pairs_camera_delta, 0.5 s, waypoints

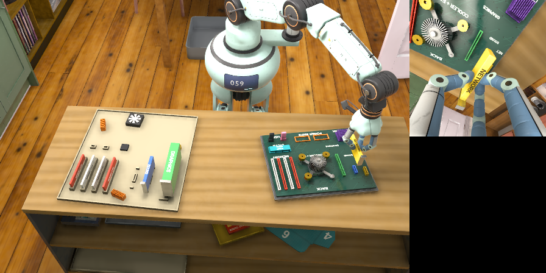R 494 31 1339, 4 67 74, 100 -9 3, 4, tips 0 -14 145, 4 7 144, -5 7 143. Base. Camera 1176, -4 -67 -74

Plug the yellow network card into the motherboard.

position x=+0 y=+0 z=+0 grip=+46 thumb thumb_x=+0 thumb_y=+38 thumb_z=-31 index index_x=-38 index_y=-26 index_z=-51 middle middle_x=+37 middle_y=-26 middle_z=-48 | base forward=+1 left=+55 turn_left=-0.1
